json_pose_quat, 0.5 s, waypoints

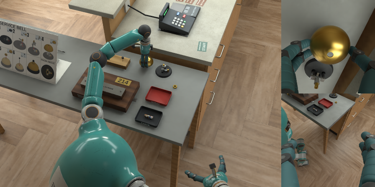R 343 -322 271, 28 78 -56, 96 -26 11, 126, tips 0 -75 146, 12 74 147, -12 74 147. L 581 483 52, 1 0 -100, 70 72 1, 73, tips 0 49 145, 12 -42 147, -12 -40 147. Base. Camera -147 -720 1520, 30 54 -79, 84 -54 -5
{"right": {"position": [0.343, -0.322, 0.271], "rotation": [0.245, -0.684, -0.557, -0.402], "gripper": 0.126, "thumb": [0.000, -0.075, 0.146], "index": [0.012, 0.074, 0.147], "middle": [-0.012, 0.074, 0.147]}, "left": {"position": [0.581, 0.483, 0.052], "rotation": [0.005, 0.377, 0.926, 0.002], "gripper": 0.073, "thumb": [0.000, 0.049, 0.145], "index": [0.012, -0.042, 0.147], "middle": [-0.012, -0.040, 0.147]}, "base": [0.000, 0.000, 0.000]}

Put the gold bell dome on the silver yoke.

{"right": {"position": [0.344, -0.323, 0.271]}, "left": {"position": [0.639, 0.388, 0.095], "rotation": [0.004, 0.465, 0.885, 0.002], "gripper": 0.059, "thumb": [0.000, 0.024, 0.142], "index": [0.012, -0.022, 0.144], "middle": [-0.012, -0.020, 0.144]}}
